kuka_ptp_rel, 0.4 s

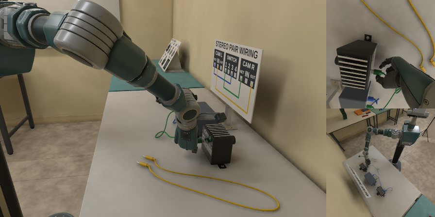R joints 77 96 -116 90 -56 28 -53, 423 -521 63, 87 33 -37, -36 -11 -93, 3, tips 20 47 122, 21 88 125, 5 40 64, -10 37 59, -21 38 54. Torso joints 737. Base. Camera -207 -890 463, 71 59 -37, 64 -77 0

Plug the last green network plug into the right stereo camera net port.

PTP_REL {A1 -3.49, A2 -1.34, A3 7.93, A4 6.97, A5 -35.70, A6 10.11, A7 32.62}
